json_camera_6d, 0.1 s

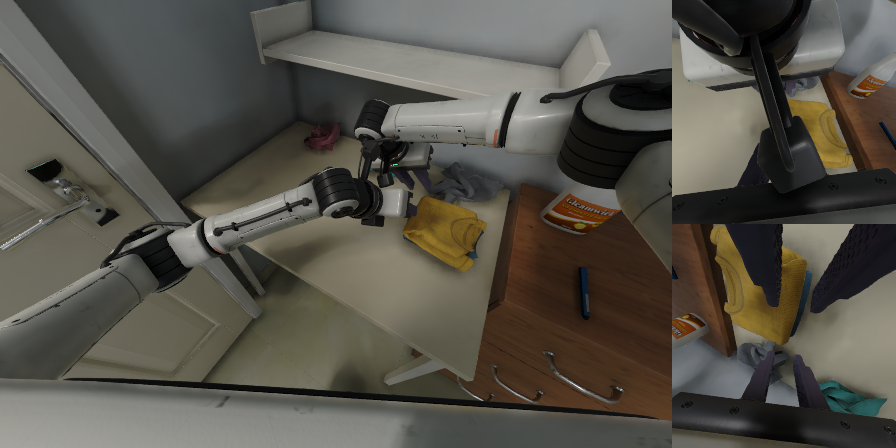R 223 -107 601, 59 29 75, -76 -10 64, 33. L 164 -34 539, 63 5 77, 77 10 -64, 33. Base. Head 3 52. Camera 1309, 0 -62 -78
{"right": {"position": [0.223, -0.107, 0.601], "rotation": [-0.258, 0.952, -0.166, -0.762, -0.095, 0.640], "gripper": 0.033}, "left": {"position": [0.164, -0.034, 0.539], "rotation": [0.109, -0.994, -0.024, 0.766, 0.099, -0.636], "gripper": 0.033}, "base": [0.000, 0.000, 0.000], "head": [0.053, 0.899]}

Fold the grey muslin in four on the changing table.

{"right": {"position": [0.223, -0.107, 0.598], "rotation": [-0.270, 0.948, -0.169, -0.768, -0.106, 0.632], "gripper": 0.033}, "left": {"position": [0.162, -0.031, 0.537], "rotation": [0.120, -0.992, -0.027, 0.769, 0.110, -0.629], "gripper": 0.033}, "base": [0.000, 0.000, 0.000], "head": [0.054, 0.898]}
